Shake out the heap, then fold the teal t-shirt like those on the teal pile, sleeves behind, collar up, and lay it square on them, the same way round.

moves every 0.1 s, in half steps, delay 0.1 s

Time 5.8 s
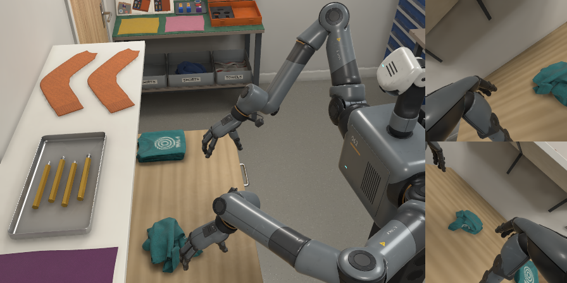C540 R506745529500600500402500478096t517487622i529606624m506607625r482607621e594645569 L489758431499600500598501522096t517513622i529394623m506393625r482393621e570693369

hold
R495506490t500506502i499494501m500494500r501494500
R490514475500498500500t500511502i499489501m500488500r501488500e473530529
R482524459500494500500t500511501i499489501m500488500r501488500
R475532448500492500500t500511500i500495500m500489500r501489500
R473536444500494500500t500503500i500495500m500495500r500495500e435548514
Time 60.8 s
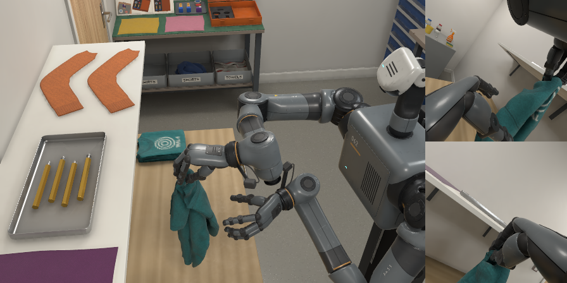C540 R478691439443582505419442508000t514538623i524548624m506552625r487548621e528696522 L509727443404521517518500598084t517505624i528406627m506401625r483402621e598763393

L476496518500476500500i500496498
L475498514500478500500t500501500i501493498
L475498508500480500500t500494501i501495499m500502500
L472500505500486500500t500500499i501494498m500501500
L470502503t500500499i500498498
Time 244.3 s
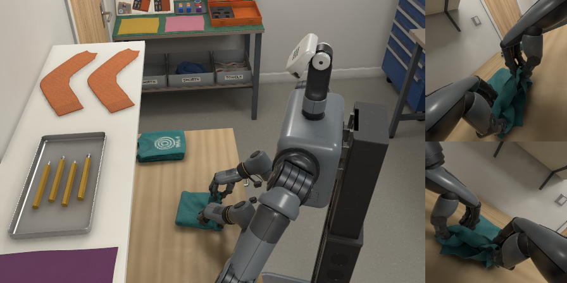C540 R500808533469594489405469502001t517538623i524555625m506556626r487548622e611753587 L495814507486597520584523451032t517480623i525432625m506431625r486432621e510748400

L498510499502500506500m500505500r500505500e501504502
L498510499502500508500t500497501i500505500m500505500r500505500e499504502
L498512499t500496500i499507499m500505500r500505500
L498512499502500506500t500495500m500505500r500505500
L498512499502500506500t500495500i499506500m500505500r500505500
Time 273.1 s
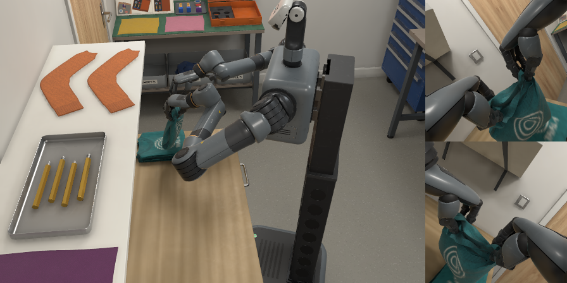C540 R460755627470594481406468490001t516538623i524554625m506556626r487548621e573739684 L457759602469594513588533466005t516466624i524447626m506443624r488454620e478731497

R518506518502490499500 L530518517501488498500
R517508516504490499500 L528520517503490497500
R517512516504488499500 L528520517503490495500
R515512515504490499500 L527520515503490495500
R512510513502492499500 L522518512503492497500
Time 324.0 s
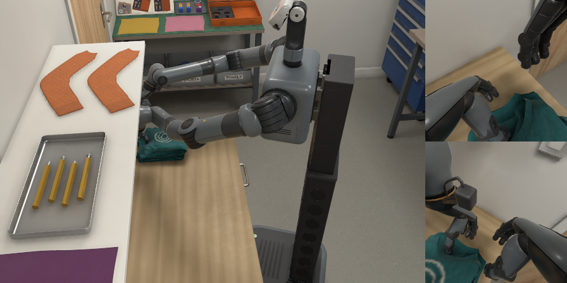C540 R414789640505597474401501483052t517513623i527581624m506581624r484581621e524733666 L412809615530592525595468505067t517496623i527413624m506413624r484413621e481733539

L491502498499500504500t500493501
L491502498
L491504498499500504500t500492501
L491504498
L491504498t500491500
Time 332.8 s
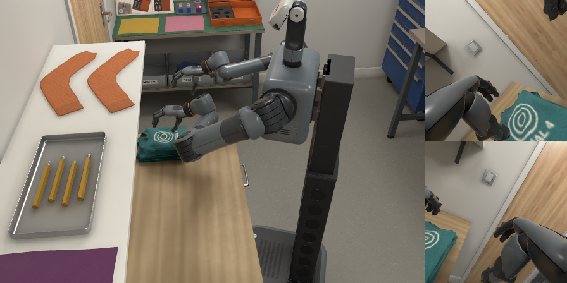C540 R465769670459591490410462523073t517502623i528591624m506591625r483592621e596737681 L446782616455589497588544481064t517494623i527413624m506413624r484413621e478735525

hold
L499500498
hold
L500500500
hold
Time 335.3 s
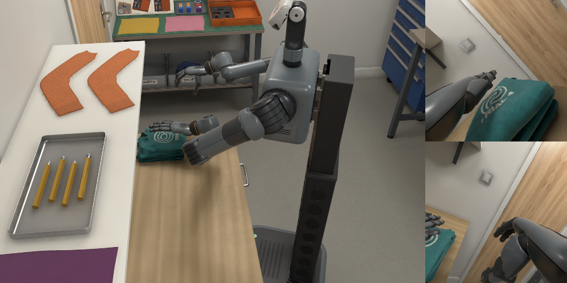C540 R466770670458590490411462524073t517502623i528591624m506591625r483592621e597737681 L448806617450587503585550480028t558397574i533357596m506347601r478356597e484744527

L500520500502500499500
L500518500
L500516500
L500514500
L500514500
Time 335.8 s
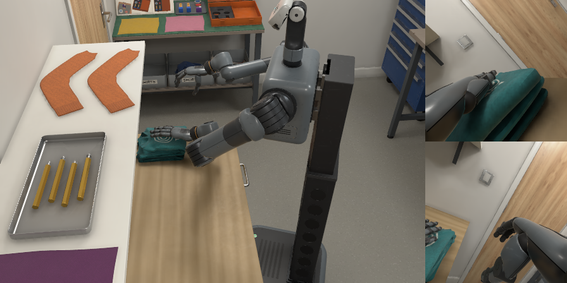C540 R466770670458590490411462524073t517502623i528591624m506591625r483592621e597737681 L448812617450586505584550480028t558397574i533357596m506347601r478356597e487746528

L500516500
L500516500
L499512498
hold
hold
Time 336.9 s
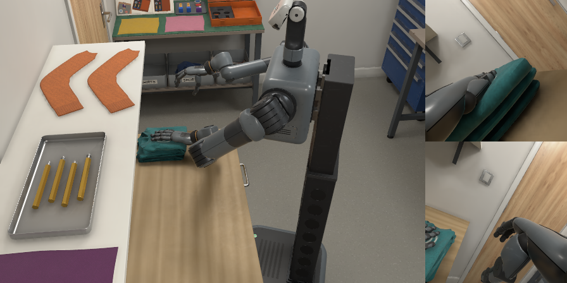C540 R466770670458590490411462524073t517502623i528591624m506591625r483592621e597737681 L448817618450587505585550480028t558397574i533357596m506347601r478356597e489748530

L502506499501500498500
L500504500
L498502499500500500500
L499500498
hold
L500500500
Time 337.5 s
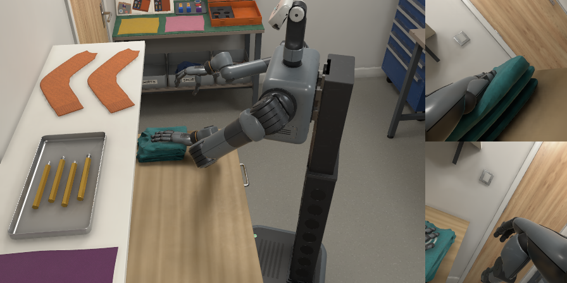C540 R466770670458590490411462524073t517502623i528591624m506591625r483592621e597737681 L448818617451587505585549480028t558397574i533357596m506347601r478356597e489748529

Lt500499499
L500502500
L500504500
L500504500
L500504500t500501500
hold
Lt500500501
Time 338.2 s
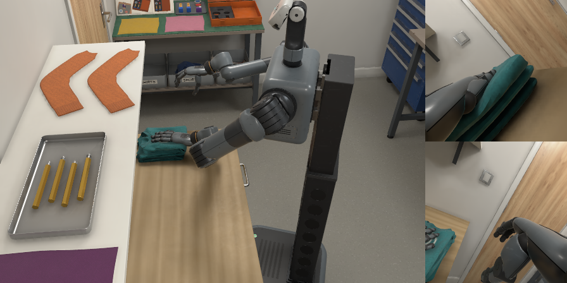C540 R466770670458590490411462524073t517502623i528591624m506591625r483592621e597737681 L448819617451587505585549481028t558396573i533357596m506347601r478356597e490749530

hold
hold
hold
L500486500e489490499
L499468498e481484493
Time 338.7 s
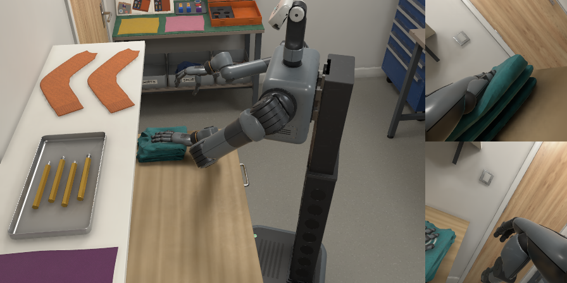C540 R466770670458590490411462524073t517502623i528591624m506591625r483592621e597737681 L449819617451587505585549481028t558397574i533357596m506347601r478356597e490749530

L499448496e479480483
L501434496e477478479
L502430491e476476476
L504434484e477476471
L504440476498502501500e479476469
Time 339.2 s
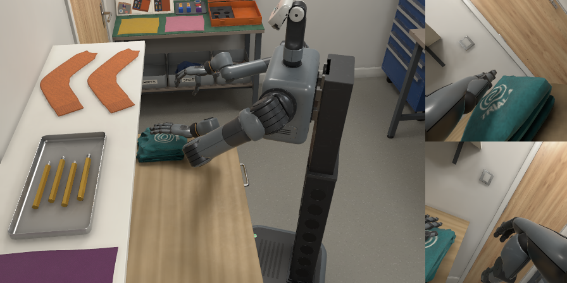C540 R466770670458590490411462524073t517502623i528591624m506591625r483592621e597737681 L449805616451587505585549480028t558397574i533357596m506347601r478356597e484743525

L506450469496502501500
L509456460496502499500
L513458451496502499500
L516460439496504501500
L516464433496504501500e491472438
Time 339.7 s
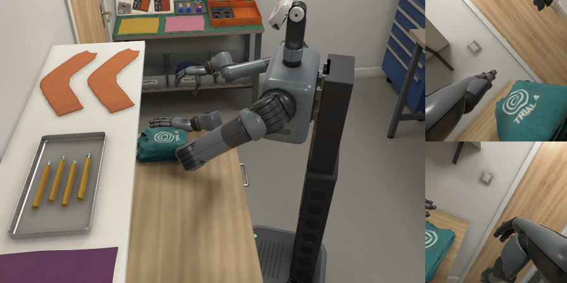C540 R466770670458590490411462524073t517502623i528591624m506591625r483592621e597737681 L452790605451587504585548477028t558397574i533357596m506347601r478356597e479736509

L516470431494502500500e493470438
L516472431494502500500e499472438
L516478431496502499500e503472437
L516482433496502499500
L514484434496502499500
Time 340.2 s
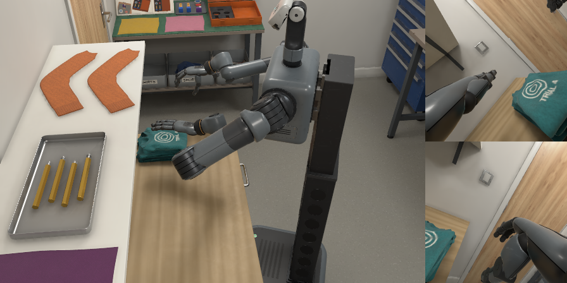C540 R466770670458590490411462524073t517502623i528591624m506591625r483592621e597737681 L456782586451587502584547472028t558397574i533357596m506347601r478356597e479728492

L511486435494502500500
L511488435e515466444
L511488435496502499500
L508488433496502499500
L507490431494502500500
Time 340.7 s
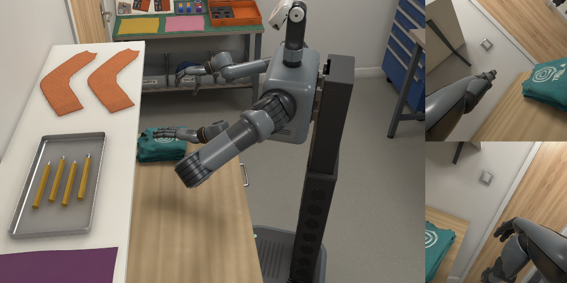C540 R466770670458590490411462524073t517502623i528591624m506591625r483592621e597737681 L459778570452587500583546469028t558397574i533357596m506347601r478356597e483721478

L507492429
L507496431496500499500e537452446
L505498445
L504498462498500501500
L502500479
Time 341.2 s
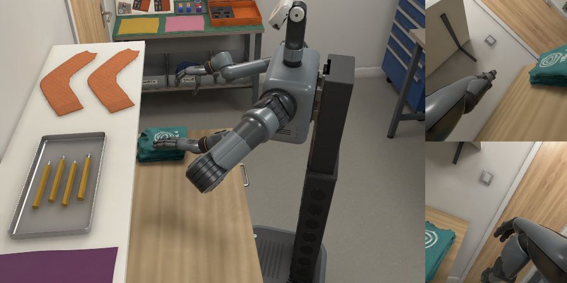C540 R466769670458590490411462524073t517502623i528591624m506591625r483592621e597737681 L461776551452587497583545466028t558397574i533357596m506347601r478356597e492709463

hold
hold
hold
Lt503502501i500502502m500501501
Lt518519511i499509510m500507506r500502503
Lt521548530i497522520m500521516r501509509
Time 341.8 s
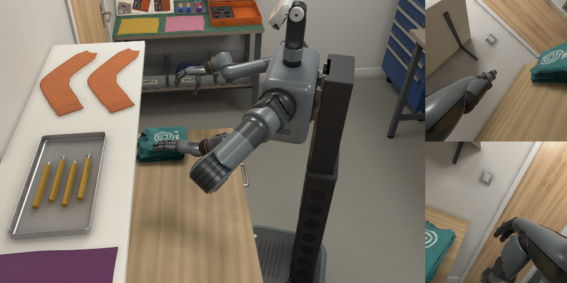C540 R466770670458590490411462524073t517502623i528591624m506591625r483592621e597737681 L462776549451587497583545466028t560398574i533358597m506347602r478356597e494708461

Lt501576544i496531523m500535520r502523519
Lt458592541i497524516m500533515r503530520
Lt441576522i498518509m500523508r502522513
Lt452543506m500514503r502517507
Lt476521497
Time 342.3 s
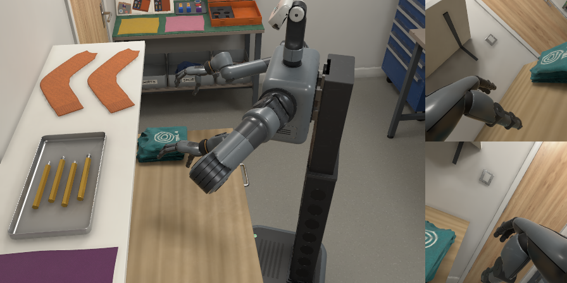C540 R466770670458590490411462524073t517502623i528591624m506591625r483592621e597737681 L462776549451587497583545466094t533500625i529391622m506387624r481386619e494708461

Lt490508498
Lm500501500
hold
hold
hold
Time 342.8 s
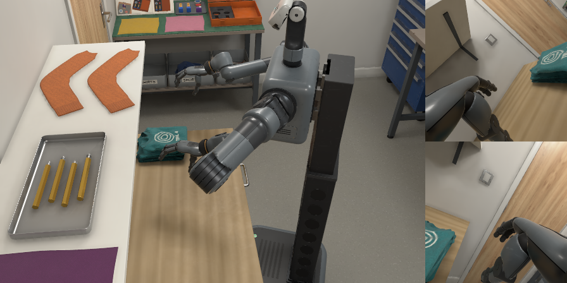C540 R466770670458590490411462524073t517502623i528591624m506591625r483592621e597737681 L462776549451587497583545466096t517512622i529394623m506393624r482393621e494708461

hold
hold
hold
hold
hold
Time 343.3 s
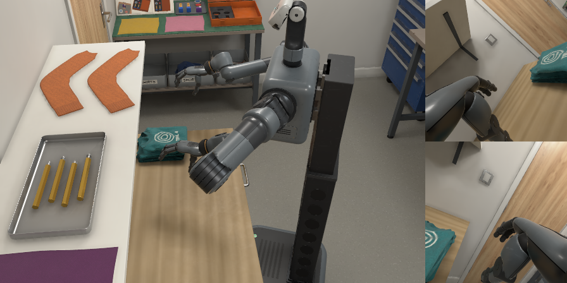C540 R466770670458590490411462524073t517502623i528591624m506591625r483592621e597737681 L462776549451587497583545466096t517513622i529394623m506393624r482393621e494708461

hold
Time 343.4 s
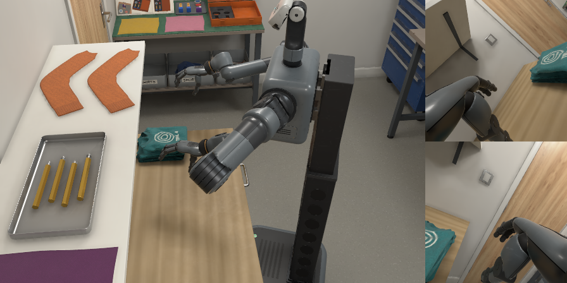C540 R466770670458590490411462524073t517502623i528591624m506591625r483592621e597737681 L462776549451587497583545466096t517513622i529394623m506393624r482393621e494708461

hold
hold
hold
hold
hold
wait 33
done
